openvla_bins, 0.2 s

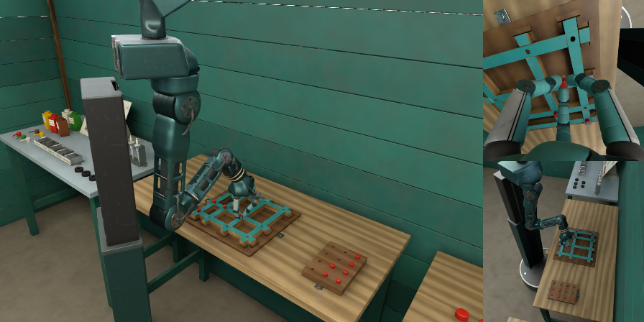R -1 196 1334, -1 91 42, -99 4 -10, 10, tips 0 -12 152, 12 7 152, -12 7 152. Base. Camera 836, 2 -90 -43

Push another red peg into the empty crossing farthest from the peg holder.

95 120 143 128 118 123 0 128 128 128 128 128 128 128 128 128 128 128 128
